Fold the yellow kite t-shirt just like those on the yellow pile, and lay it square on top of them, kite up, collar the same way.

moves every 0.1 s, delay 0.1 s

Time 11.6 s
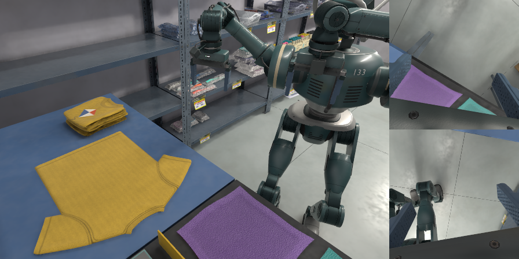C534 R516600457499600500409499542110e529555531 L584589414500600500591500458110e658548417

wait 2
L500500500500499500500
L501501500500498500500
L502502500500497500500
L503502499500495500500
L504502499501493500497
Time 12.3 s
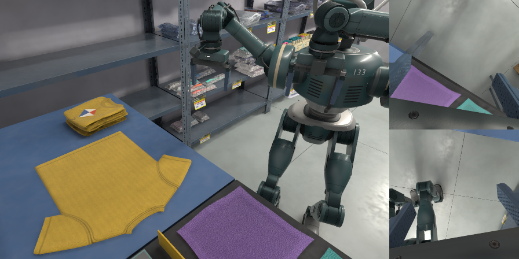C534 R516600457499600500409499542110e529555531 L584590414500600500592500460110e658548416

L504503499501492500500
L505504499500491501500
L505504499500489501500
L506504499501488500496
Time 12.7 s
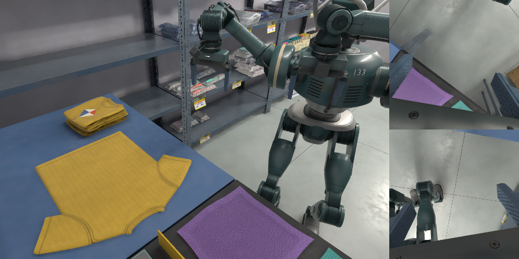C534 R516600457499600500409499542110e529555531 L586591414499600501596501471107e661548416

L507505499501487500500
L508506499501485501500
L509506499501483501500
L509507499501482500495e512494500
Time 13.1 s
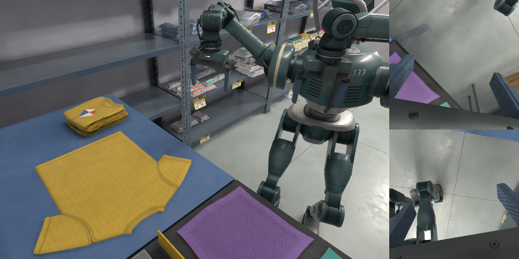C534 R516600457499600500409499542110e529555531 L589593413498600502599502490103e665547414

L510507498501482500500e512493501
L510507498501482501500e513494501
L510507498501481501500
L510507499501481500495
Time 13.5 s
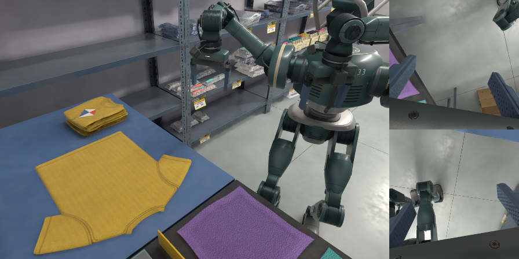C534 R516600457499600500409499542110e529555531 L593596413497600503599503516098e670544414

L510508499502481500500
L510508499501481501500
L511507499501481501500
L511507499501481501495
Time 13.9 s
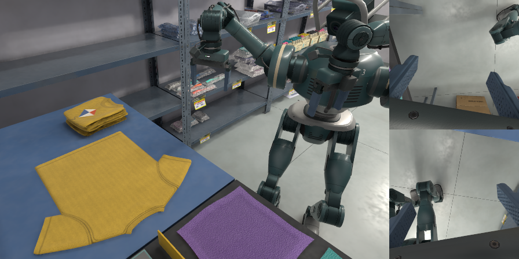C534 R516600457499600500409499542110e529555531 L597599412495600503590503543093e675543414

L510507498501481500500e511493505
L510507499501481500500e510493507
L510507499501481500500e510494506
L510508499501481501495e511495504
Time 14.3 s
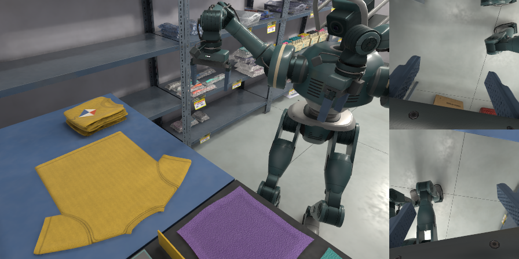C534 R516600457499600500409499542110e529555531 L601602412494600503574503567088e680540416

L510507499501481501500e511494505
L511507499501481501500e510495505
L511507499501481500500e511498501
L511508499502481500495e511502496
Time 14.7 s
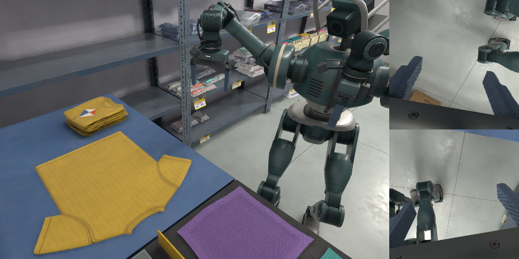C534 R516600457499600500409499542110e529555531 L606605411491600503553502585083e684538418

L510508499502481500500e511501497
L510508499501481501500e512502496
L511507499500481501500e512502496
L511507499500481501495e512504494
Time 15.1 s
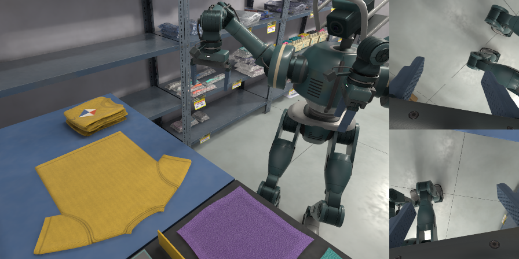C534 R516600457499600500409499542110e529555531 L610608411490599502527501596078e689538417

L511507499500481500500e511503496
L510508499500481501500e511504495
L510508499499481501500e511502498
L511507498499481501495e510500500
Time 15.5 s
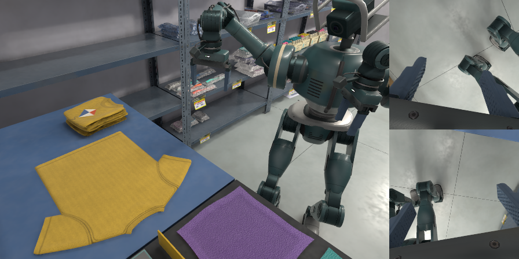C534 R516600457499600500409499542110e529555531 L615612410489599499499501600073e694540415

L511507499499481501500e510502498
L511507499499481501500e510504496
L511508499499481501500e509505496
L511507499500481501495e509504497
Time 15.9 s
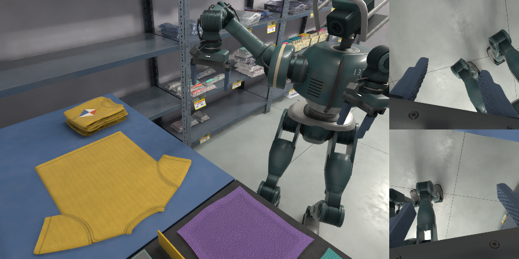C534 R516600457499600500409499542110e529555531 L619615410488599494472502596068e699541414

L511507499500481501500e508501500
L512507499499481500500e508502499
L512508500499481500500e507503498
L512508500499481501495e508505495
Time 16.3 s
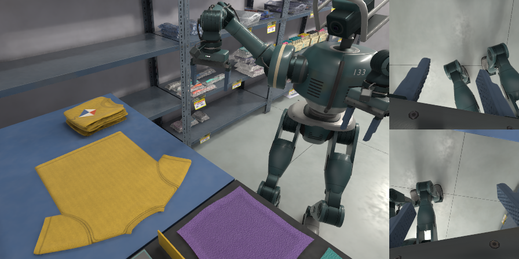C534 R516600457499600500409499542110e529555531 L624618410489599490446502584063e702542414

L512507499499481501500e507503497
L512507500499481501500e506502500
L511507500499480501500e505501501
L512508500499480501495e506504497
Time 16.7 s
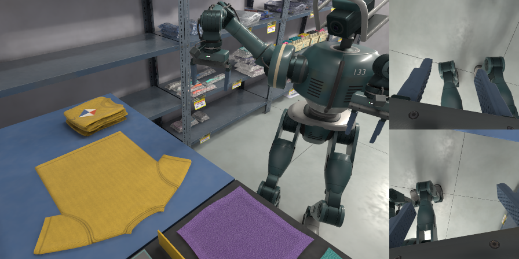C534 R516600457499600500409499542110e529555531 L629621409491599486425503566058e705543413

L512508500499481501500e506504497
L512508500499481501500e505503498
L512507500500481500500e505504497
L512507500500481500496e505507494
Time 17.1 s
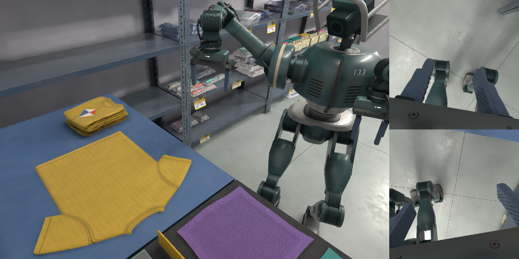C534 R516600457499600500409499542110e529555531 L634624409494598482410502543053e708545412

L511507500499482501500e505505496
L511506500499483501500
L510506501499485501500
L509506501499486501497e502500501
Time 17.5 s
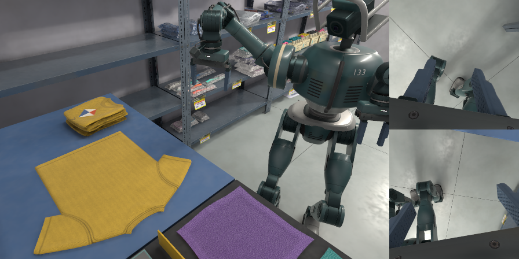C534 R516600457499600500409499542110e529555531 L639627410498598481402501517049e710546411

L508505501499488500500e502502499
L507504500500489500500e502501499
L506503500500491500500e502501500
L505503500500492500500e502502498
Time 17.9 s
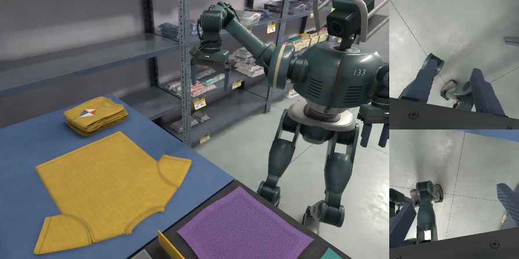C534 R516600457499600500409499542110e529555531 L642629410501598480400501499046e711546411

L505503500500493500500e502505496
L504502500500494500497e503506495
L502502501500496500497e502504496
L501501501e501502498
